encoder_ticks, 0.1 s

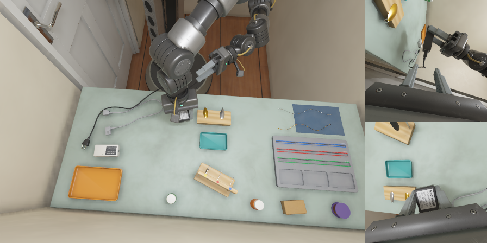R joints 103 -15 114 110 67 -8 -152, 514 -412 108, 23 -2 -97, -52 -85 -10, 45. L joints 41 -4 -56 81 -43 1 128, 436 -262 135, -9 -99 -14, 3 -14 99, 40. Torso joints 719. Camera 692 -581 753, -25 23 -94, 66 75 1
3220,1882,3340,3303,2805,1955,322,45,2519,2003,1408,2965,1563,2054,3503,40,719

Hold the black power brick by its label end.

3192,1946,3324,3235,2791,1950,318,35,2519,2004,1408,2966,1563,2054,3503,40,719
